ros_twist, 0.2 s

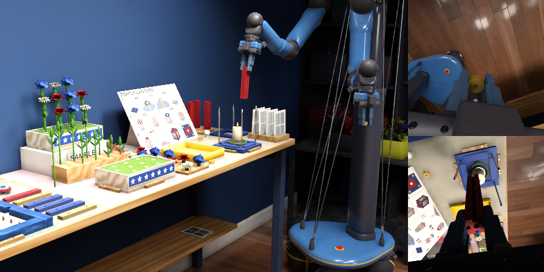R 603 121 1204, 22 13 -97, -63 78 -4, 25. L 219 532 1008, 2 6 -100, 99 10 3, 24. Base. Camera 1446 2546 1425, -25 -95 -21, -97 26 0

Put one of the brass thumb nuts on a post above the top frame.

right_twist: {linear: {x: 0.110, y: -0.123, z: -0.067}, angular: {x: -0.02, y: 0.05, z: 0.04}}
right_gripper: {position: 0.016}
left_twist: {linear: {x: 0.000, y: 0.000, z: 0.000}, angular: {x: 0.00, y: 0.00, z: 0.00}}
left_gripper: {position: 0.000}
cmd_vel: {linear: {x: 0.000, y: 0.000}, angular: {z: 0.00}}
